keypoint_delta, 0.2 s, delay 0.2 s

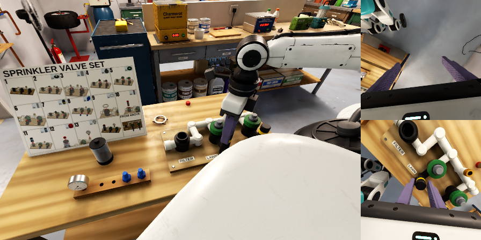R 153 384 356, 0 100 0, 54 0 84, 39. L -494 150 -244, 0 100 0, -64 0 -77, 128. Base. Head -50 42. Camera 488, 0 67 74, 100 0 0

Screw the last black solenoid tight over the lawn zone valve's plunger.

R500500500521500534479500468 B500500500 E501500
